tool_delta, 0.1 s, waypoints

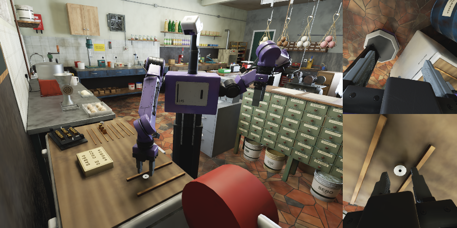R -93 506 637, 0 100 0, -96 0 27, 44. L 401 224 791, 0 100 -1, -57 -1 -82, 94. Base. Camera 562, 1 36 93, 100 -3 0

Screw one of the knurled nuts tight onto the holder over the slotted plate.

R502500502500500466500 L500500500 B500500500
